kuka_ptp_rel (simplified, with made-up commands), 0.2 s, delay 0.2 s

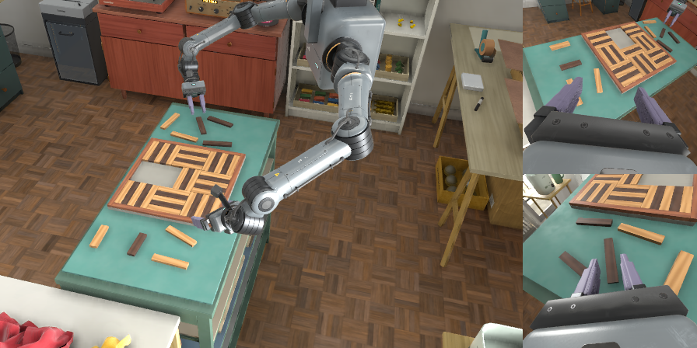R joints 59 44 -80 65 -61 41 -170, 506 -200 62, -12 82 -56, 99 15 0, 38. L joints 94 80 -114 66 -45 59 -146, 499 548 215, 41 -71 -57, -87 -50 0, 94. Torso joints 466. Base. Camera 533 1510 1234, -13 -73 -67, -99 15 4

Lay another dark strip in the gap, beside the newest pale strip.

R: PTP_REL {A1 -0.62, A2 -0.47, A3 -0.07, A4 -0.22, A5 0.68, A6 -0.29, A7 0.02}
L: PTP_REL {A1 0.06, A2 0.00, A3 -0.04, A4 -0.05, A5 -0.09, A6 0.03, A7 -0.08}
